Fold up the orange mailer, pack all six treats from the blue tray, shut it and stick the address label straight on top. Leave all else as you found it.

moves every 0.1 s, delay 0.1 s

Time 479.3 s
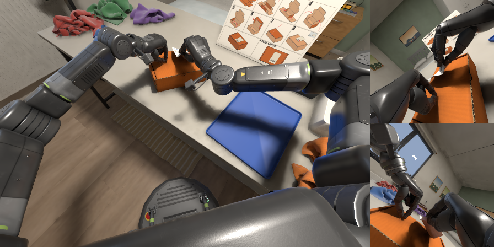C562 R499582373458559569470419550000t515542625i522552626m504550625r487547621l472548609e599550307 L480593378526591531442541429000t512462621i518454623m506455564r490457558l478459552e408571284

R502505496502492502500 Lm501500500r500500499
R502506497502493501500 Lm500500502r500501501l500501502
R501505497 Lt502496499i501507497m500501504r500501503l501501503
R501505496 Lt503488495i502516492m500500502r500501502l501501502
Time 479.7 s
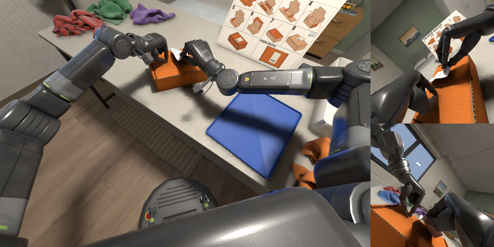C562 R500585372450556566467417545000t515542625i522552626m504550625r487547621l472548609e603553304 L480593379526591532442541429000t513463622i519450625m507455564r490458557l478459552e408571284

R500505496 Lt504484494i503518491m500500499r500500499l500499500
R500504497 Lt502492497i502509496m500500497l500499498
Lt502501500i501500500m500500497r500499497
Lt502505501i500496501m500499498l500499498
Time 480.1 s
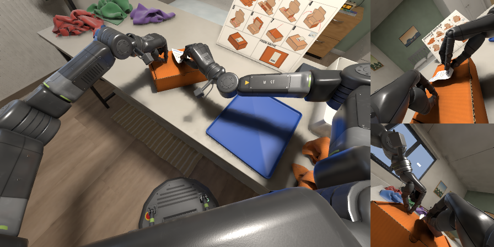C562 R501587371450556566467417545000t515542625i522552626m504550625r487547621l472548609e603555304 L480593378526591531442541429000t513461621i521455624m507456564r490458557l478459552e408571284

Lm500500501r500500501l500500501
Lm500500503r500501502l501501502
Lt502496500i501507498m500501504r500501503l501501503
Lt502487496i502516493m500500502l501501501
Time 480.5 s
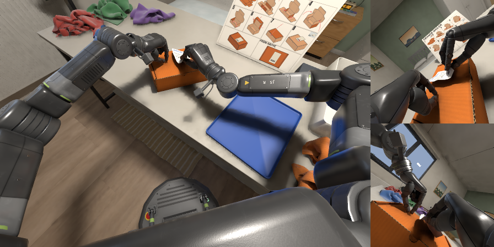C562 R501587371450556566467417545000t515542625i522552626m504550625r487547621l472548609e603555304 L480593379526591532442541429000t514464621i519450624m507456565r490458558l478459553e408571284

Lt503484495i503519491m500500499r500499499l500500499
Lt502486495i503515492m500499497r500499498
R499499499500499500500 Lt502495498i502506497r500499497l500499498
R500499499500497500500 Lt502504501i501497501m500500497l500499498
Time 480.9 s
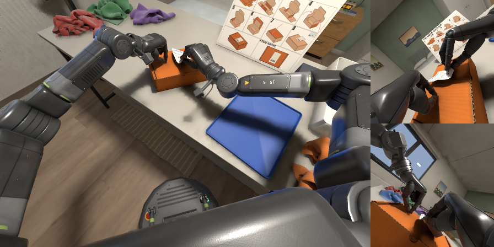C562 R501587371450556566467417545000t515542625i522552626m504550625r487547621l472548609e603555304 L480593378526591531442541429000t513462621i517454624m507455564r490458558l478459552e408571284

R501499500500496500500 Lt502505501i501497501m500500499l500499499
R502498500501495500500 Lm500500502r499500501l500500501
R502499500500495500500 Lt501500500i501504499m500501504r500501503l501501503
Lt502490497i502513495r500501503
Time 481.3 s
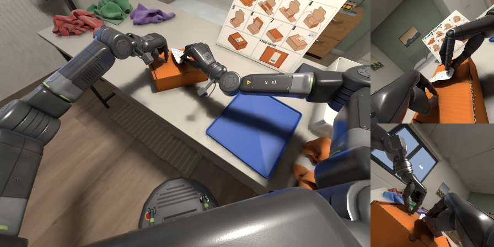C562 R501587371446556563464417542000t515542625i522552626m504550625r487547621l472548609e604555303 L480593379526591532442541429000t514463621i519451625m507455564r490457557l478458552e408571284

Lt503484494i503518491m500500501r500500501l501500500
Lt502489496i499511494m500500497r500499497l500499498
Lt501500500i496500499r500499497
Rm500498499 Lt504507502i501495502m500500497l500500498
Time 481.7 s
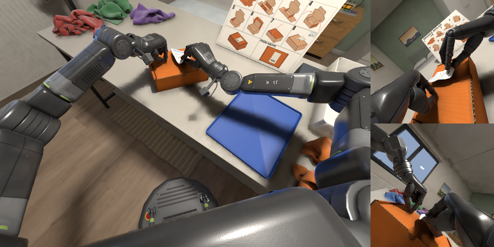C562 R501587371445556562463417542000t515542625i522552626m504550625r487547621l472548609e605556302 L480593378526591531442541429000t510460620i518455623m507456564r490458557l479458552e408571284

Rt500503499i500498499m500499499 Lt504506502m500499500r499500500l500501500
R500498499t500499500i500501500m500501500 Lm500500503r500501502l500501502
Rr500501500l500501500 Lt502499500i501504498m500500504r500501503l501501503
Rt500499500i500503501m500502500r500502500l500502500 Lt502490497i501513494
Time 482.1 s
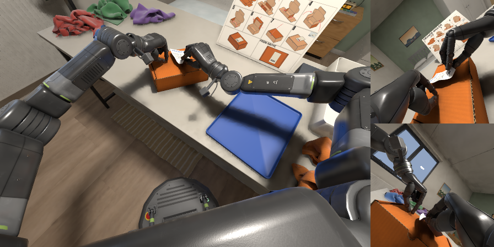C562 R501587371445556562463417542000t515540625i522551626m504550625r487547621l472548609e605556302 L480593379526591532442541429000t513464621i519450625m507456564r490458557l478459552e408571284

Rt500498500i501508502m500503500r500503500l500503500 Lt503483494i502519490m500500499r500499500l500499500
Rt500497500m500504500r500504500l500504500 Lt502488496i499512494m500500497r500499497l500499498
Rt500491499i500509500m500509500r500509500l500511500 Lt502499500i497501500
Rt501490499i499508499m500508500 Lt503505502i500496502m500499497l500499498
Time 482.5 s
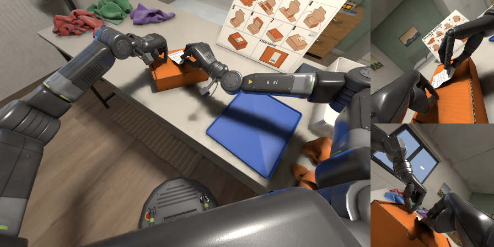C562 R501587371445556562463417542002t514537625i522555627m504554625r487551621l473552609e605556302 L480593378526591531442541429000t510461621i518455623m507456564r490457557l478459552e408571284

Rt501490499r500508500l500506500 Lm500499500r499500500l501500500
Rr500506500l500505500 Lm500500503r500500502l501501501
Ri500501500 Lt503499500i501503499m500501504r500501503l501501503
Rt500499500 Lt503491496i502512494l500501502
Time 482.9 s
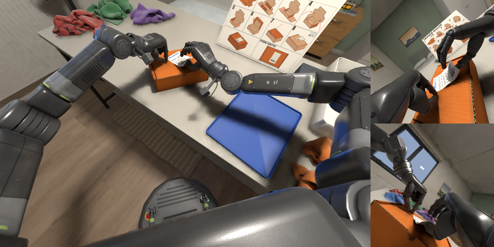C562 R501587371445556562463417542020t515527624i521562626m504561625r487561621l472562609e605556302 L480593379526591532442541429000t512463622i519451625m507455565r490458558l479459552e408571284

Rt500501500 Lt504485494i503518491m500500499r499500500l500499500
Lt503490496i499511494m500500497r500499497l500499498
Rt500502500 Lt502501500i497499500
Rt499503501 Lt504507502i500494502m500500497l500499498
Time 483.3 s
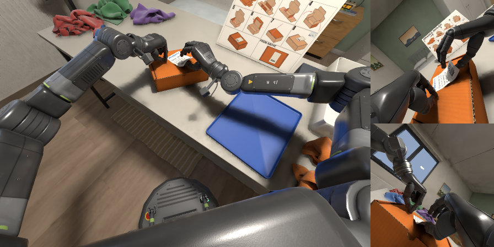C562 R501587371445556562463417542020t515527624i521562626m504562625r487562621l472564609e605556302 L480593378526591531442541429000t509460620i518456623m507456564r490458557l478459552e408571284

Lt504506502m500499500r499500500l501500500
Rt499503501 Lm500500503r500501502l501501501
Rt500502500 Lt502498500i501505499m500500504r500501503l501501503
Lt503489497i502514494l500501502
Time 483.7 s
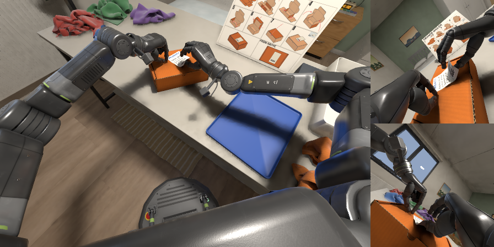C562 R501587371445556562463417542017t515530625i521562626m504562625r487562621l472564609e605556302 L480593379526591532442541429000t513464621i519451625m507455564r490458557l479459552e408571284

Lt504483494i503519490m500500499r500499499l500500499
Lt503486495i504515492m500500497r500499497
Lt502495499i502505498l500499498
Lt502504501i501496501m500500497r500499498l500499498
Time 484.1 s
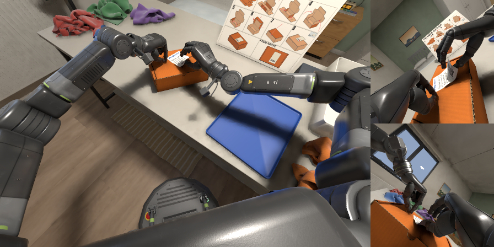C562 R501587371445556562463417542016t515531625i521562626m504562625r487562621l472564609e605556302 L480593378526591531442541429000t512462621i518455623m507456564r490458557l478459552e408571284

R501499501500499499500e499497501 Lt502505501i501496501m500499500r499500500l500499500
R503500503500498499500e501497500 Lm500500502r500501502l501500501
R505500504499498499500 Lt502499500i501504499m500501504r500501503l501501503
R505501504499498499500t498499500 Lt502489497i501514494m500501503
